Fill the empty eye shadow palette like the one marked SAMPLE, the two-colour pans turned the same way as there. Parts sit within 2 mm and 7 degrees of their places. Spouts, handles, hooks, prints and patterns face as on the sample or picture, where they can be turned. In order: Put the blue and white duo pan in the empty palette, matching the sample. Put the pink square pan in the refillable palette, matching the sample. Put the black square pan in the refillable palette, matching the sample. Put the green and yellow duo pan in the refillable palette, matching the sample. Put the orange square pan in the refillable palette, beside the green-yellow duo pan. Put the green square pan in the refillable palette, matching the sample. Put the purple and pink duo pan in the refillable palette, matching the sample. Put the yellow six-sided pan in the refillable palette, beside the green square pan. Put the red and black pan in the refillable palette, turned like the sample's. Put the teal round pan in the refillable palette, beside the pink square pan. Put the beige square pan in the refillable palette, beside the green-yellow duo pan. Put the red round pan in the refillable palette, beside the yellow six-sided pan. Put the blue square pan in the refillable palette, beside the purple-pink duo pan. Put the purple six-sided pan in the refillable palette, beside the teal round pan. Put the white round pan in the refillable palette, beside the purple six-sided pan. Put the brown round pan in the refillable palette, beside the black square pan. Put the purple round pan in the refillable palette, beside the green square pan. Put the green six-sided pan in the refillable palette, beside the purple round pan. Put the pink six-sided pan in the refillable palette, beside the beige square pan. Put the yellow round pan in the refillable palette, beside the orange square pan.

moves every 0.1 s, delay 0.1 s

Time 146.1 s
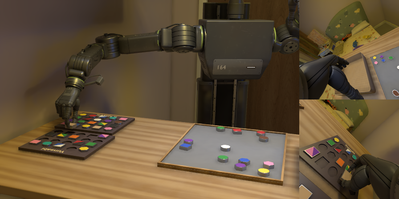C513 R436593564500600500467500406014t512522604i512559605m506537556r491535550l482534545e458538658 L606510540500600500495500600081t513510603i518411604m503410605r489410602l476412586e666471609

R499504501
R500502501500500501500
hold
hold
hold
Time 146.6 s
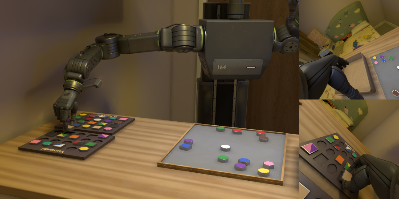C513 R435595564500600500467500406013t511522604i512559605m506537556r491535550l482534545e458538658 L606510540500600500495500600081t513510603i518411604m503410605r489410602l476412586e666471609

R501502501500502500500
R501505501500504500500
R501507501500504500500t501506499
R501507501
R501505501
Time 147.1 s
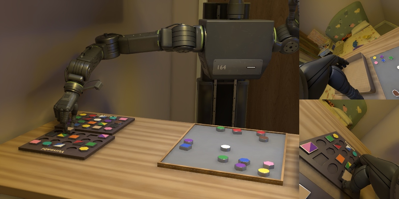C513 R435597564500600500463500407013t511522604i512559605m506537556r491535550l482534545e458538658 L606510540500600500495500600081t513510603i518411604m503410605r489410602l476412586e666471609

hold
R501501501
hold
hold
hold
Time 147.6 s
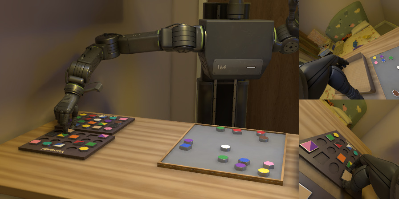C513 R435598564500600500463500407014t511522604i512559605m506537556r491535550l482534545e458538657 L606510540500600500495500600081t513510603i518411604m503410605r489410602l476412586e666471609

Rt501503500i501497500
Rt500499500i500499500
Ri500501500
Rt500499500i500502500
Rt500498500i500503500
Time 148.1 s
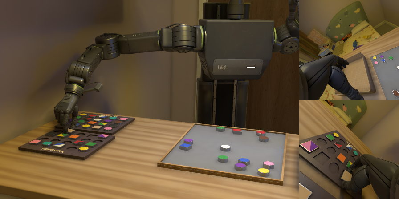C513 R435598564500600500463500407016t511520604i513559605m506537556r491535550l482534545e458538657 L606510540500600500495500600081t513510603i518411604m503410605r489410602l476412586e666471609

hold
hold
Ri500503500
R501498501
R501496501i499503500
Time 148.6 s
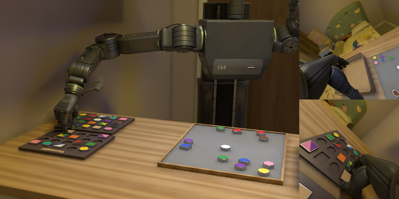C513 R435598564500600500463500407018t511519604i513562605m506537556r491535550l482534545e458538657 L606510540500600500495500600081t513510603i518411604m503410605r489410602l476412586e666471609

R501492501
R501487501t501499500i500499500m500499503r500500502l500500501
R504483501500499500500t501497500i501500500m500499504r500500503l500500502
R509481501500496500500m500500505l500500502
R520482501500493500500r500500503
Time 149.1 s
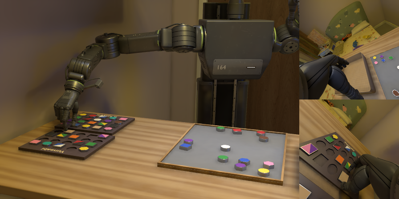C513 R436593564500600500464500407021t512517604i513563605m506537560r491534552l482534547e458538659 L606510540500600500495500600081t513510603i518411604m503410605r489410602l476412586e666471609

R533486501500489500500m500500502l500500501e502505508
R547491501500486500500l500500501
R558495501500484500500m500500501r500500501l500500501
R566498501500484500500t500499500
R571499501500484499500
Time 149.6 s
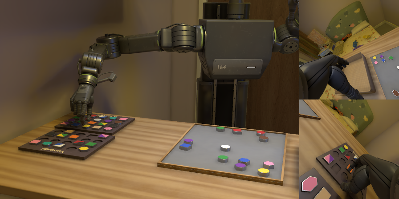C513 R454590564499600500482500402022t512516604i513563605m506537562r491534555l481534548e459539661 L606510540500600500495500600081t513510603i518411604m503410605r489410602l476412586e666471609

R573499501500484499500r500499501l501500501e499500496
R573499501500484499500
R573499501500483499500
R574499501500483499500l500499501
R574500502500483499500
